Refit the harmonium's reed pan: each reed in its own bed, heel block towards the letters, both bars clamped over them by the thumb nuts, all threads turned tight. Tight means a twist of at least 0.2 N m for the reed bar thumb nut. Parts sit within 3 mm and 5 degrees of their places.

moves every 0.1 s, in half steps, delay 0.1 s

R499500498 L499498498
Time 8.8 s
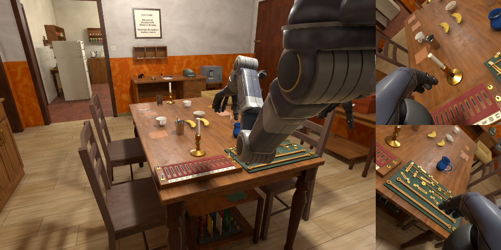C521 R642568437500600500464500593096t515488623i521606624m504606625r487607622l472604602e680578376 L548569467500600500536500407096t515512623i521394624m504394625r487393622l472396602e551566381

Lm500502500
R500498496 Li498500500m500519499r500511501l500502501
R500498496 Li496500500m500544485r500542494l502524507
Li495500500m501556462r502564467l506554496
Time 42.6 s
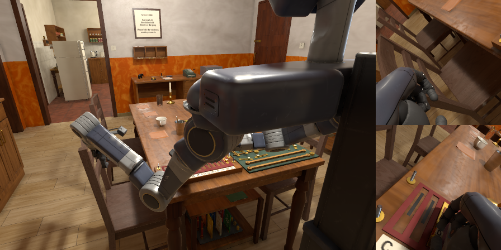C521 R494643466490599504462492592002t518534606i518557608m506545563r490543556l478542551e588587439 L424608430500600500518500402013t517473607i517433608m506457574r490460566l479461560e482602381

hold
hold
R503500498500500500500t500506498i502492495 L494492497500504500500
Rt500502499i501497498 L483484491500508500500
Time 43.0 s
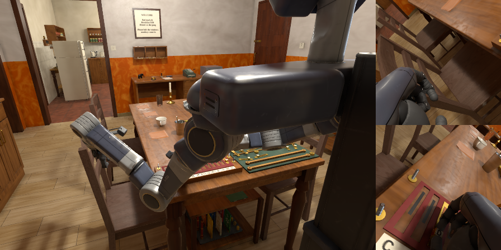C521 R494643466492600505463493592002t518534606i518557608m506545563r490543556l478542551e587586438 L424607430500600500517500401013t517473607i517433608m506457574r490460566l479461560e481601381

R502498499t500499500i500501500 L469474485500512500500
Rt500497501i499502500 L458466482500516500500
R502496499t500496500i499503500 L452460479500518500500
R502494499t500495500i499504500 L448458476500518500500
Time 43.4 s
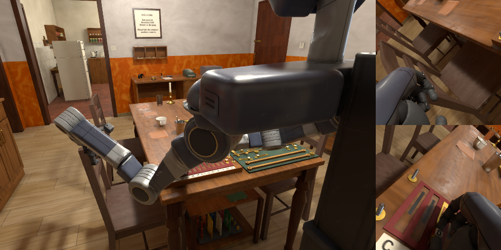C521 R494643466492600505462493592005t518531607i518559608m506545563r490543556l478542551e587586439 L414601427500600500505500400013t517473607i517433608m506457574r490460566l479461560e471593381

R502484499500500500500t499493500i499508500m500499505r500498503l501498502 L446458477500520500500
R503470498499500498500t499497500m500498507r500499503l500499503 L449458478500520500500
R512456500498500497500m500499509r500498507l501498506e502482515 L451460477501518502500
R525450500497500495500m500500506r500499503l500499505e512482521 L454462480501516502500
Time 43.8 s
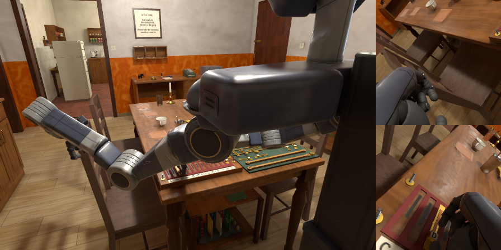C521 R494637466494600504462494592013t517526606i517566608m506543569r490542559l478540554e588584440 L402592422500600500490500400013t517473607i517433608m506457574r490460566l479461560e459579380

R555458504496500493500m500501504r500497504l500499502e539498522 L467470486501512502500
R585474505m500500503r500499503l500500502e569514521 L481480490501508502500
R610486508496500497500m500500502r500499503e595526514 L493490495500504500500
R624494509e609532503
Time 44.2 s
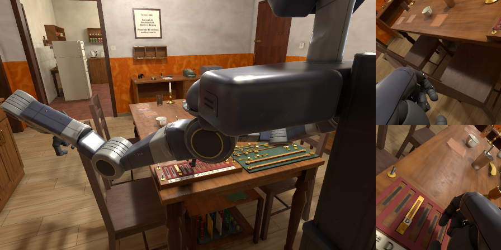C521 R512631467497600502462497593013t517527606i517567608m506543574r490540564l478539558e603587445 L396588420501600500483500401013t517473607i517433608m506457574r490460566l479461560e454570378

R628500509499500498500r500500502l501500501e614530491 L503498498
R629500506498500497500r500501501e615526480
R627498507l500500501e611522470
R627500507e611518461
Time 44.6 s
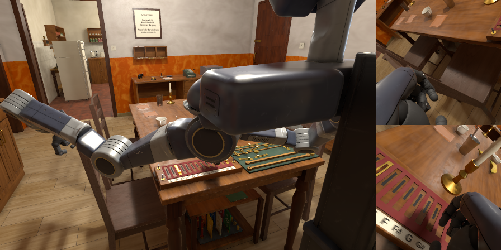C521 R540630470498600501462498593013t517527606i517567608m506543574r490540566l479539559e629593440 L396588420501600500483500401013t517473607i517433608m506457574r490460566l479461560e454570378

R622500505498500497500e605510455
R611500507e592502451
R585500505e570498461
R556500501e544496476
